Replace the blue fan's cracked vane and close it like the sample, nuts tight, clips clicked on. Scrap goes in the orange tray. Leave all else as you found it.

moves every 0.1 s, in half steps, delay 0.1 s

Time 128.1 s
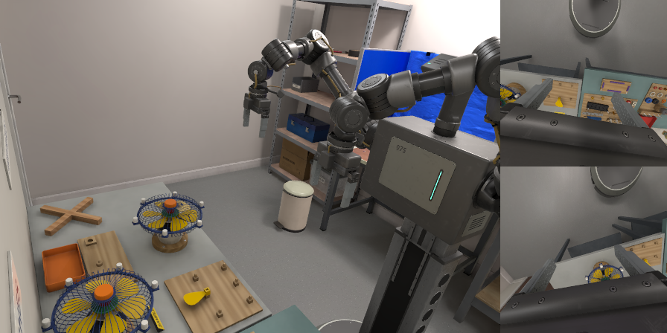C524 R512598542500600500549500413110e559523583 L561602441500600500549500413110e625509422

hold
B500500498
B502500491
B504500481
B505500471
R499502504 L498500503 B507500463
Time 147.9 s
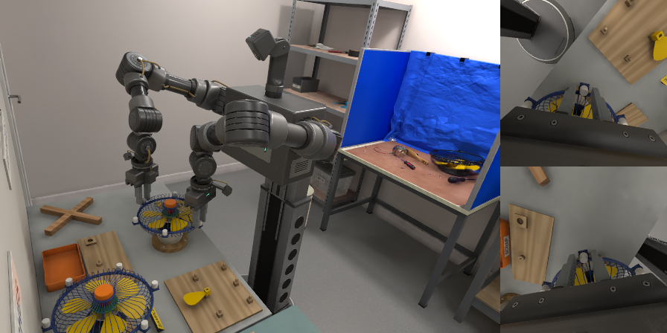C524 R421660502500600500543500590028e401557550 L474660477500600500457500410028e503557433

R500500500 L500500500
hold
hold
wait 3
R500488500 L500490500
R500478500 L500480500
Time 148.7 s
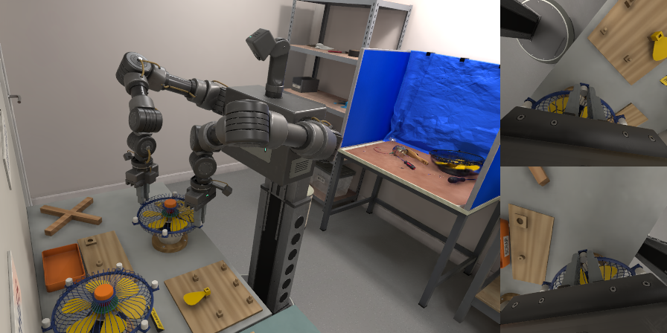C524 R421660502501600501543499590014e401557550 L474660476500600500457501410014e503557433

R500466500 L500468500
R499456504499502502500 L501460498
R493458522500506500500 L511460486499504502500
R484458543500512500500 L520458465500512500500e547460481
R469468577500520500500 L537466432500520500500e573468458
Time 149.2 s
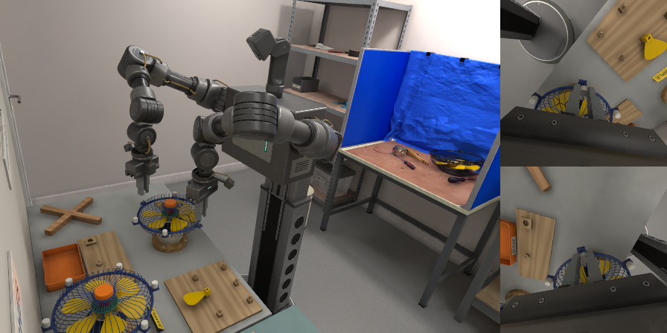C524 R420650506500600500547500588014e400551557 L476650473500600500454500411014e509550432

R461488606500526500500 L553484407500526500500e591488441
R459518620501530498500 L562514396500528500500e595514432
R461544614501530498500 L561542398500530500500e586536437
R463574600501530498500e458572591 L553572407498530499500
R467596586500528500500e460594575 L544592420498530499500
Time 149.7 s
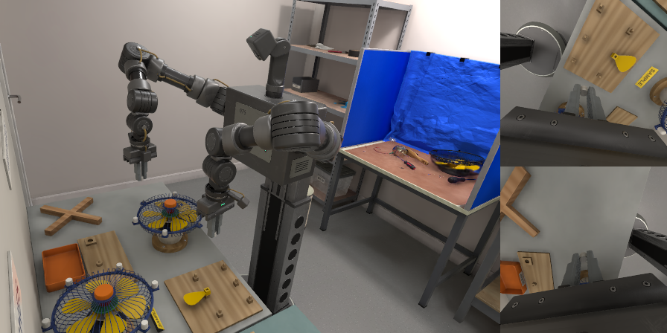C524 R410656533501600500567500574014e390557583 L490656449500600500433500426014e531554416

R473612568502528501500e466612557 L533606437498530499500e535598454
R481614551502528501500 L527608452500528500500e528606464
R490606530500524500500 L518600471499524502500
R496588512499518502500 L509586485499518502500e501574488
R499564504499510502500 L504562495e500560493
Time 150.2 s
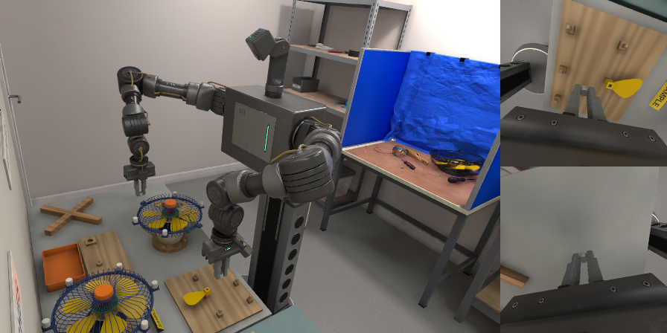C524 R405683544501600500582499558014e384580591 L496681438500600500418500442014e536577408

R502540501e498540499 L502538501e504546495
R502522501e498532506 L499518502e501524498
R500510500500500500514e500524507 L502510501500502500514e500516500
L499504502e500508500
R500502500 L500502500500500500500e500504500
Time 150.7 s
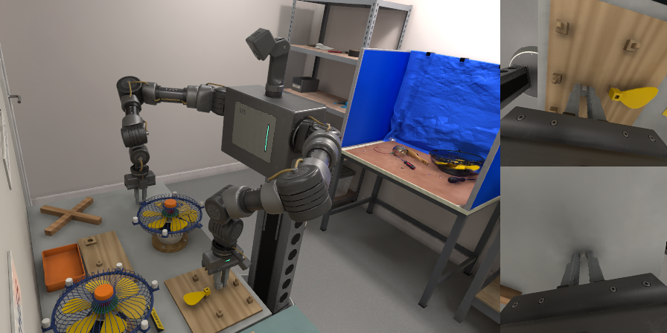C524 R405689544500600500583500556028e384587591 L496687438500600500417500444020e537584408

Le496496502
hold
hold
hold
hold
R500476500 L500476500
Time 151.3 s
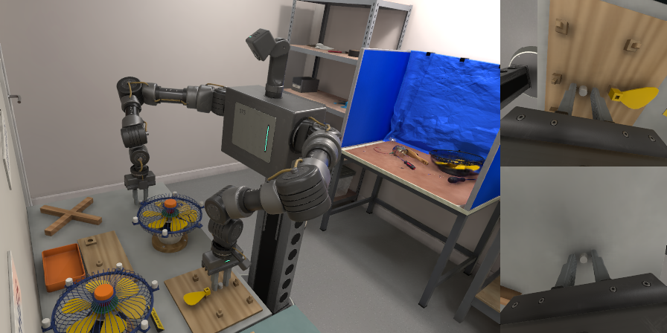C524 R405689544500600500583500556028e384587591 L496687438500600500417500444028e537584408

R503450500500504500500 L499450502500504500500
R508420496500512500500 L491420505500512500500
R516400492500520500500 L480400513500520500500
R530390480500526500500e509420485 L459392521500526500500
R546392470500528500500 L441396528500528500500
